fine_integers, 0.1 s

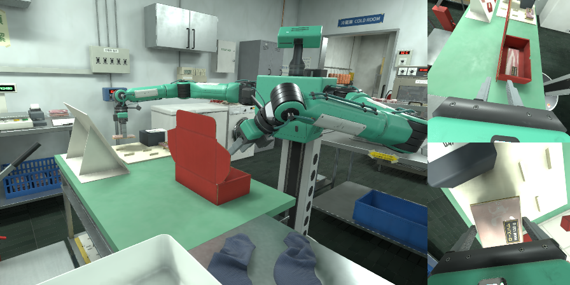R 563 -721 86, 4 14 -99, 39 91 15, 104. L 679 127 219, -9 -69 -72, -99 13 0, 35. Base. Camera 1260 537 427, -73 -63 -26, -66 75 4
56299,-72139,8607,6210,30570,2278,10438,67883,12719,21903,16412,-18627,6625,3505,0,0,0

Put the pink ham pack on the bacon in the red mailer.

55651,-68049,11674,2001,31089,2297,9442,67770,12833,21974,16401,-18627,6649,3505,-5,6,-1
